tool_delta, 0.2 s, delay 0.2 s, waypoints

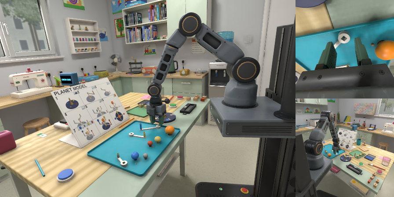R 22 393 854, 0 100 0, 84 0 -54, 42. Base. Camera 437, -2 28 96, 100 8 0

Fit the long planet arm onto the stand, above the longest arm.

R500501521500500500500 B500500500
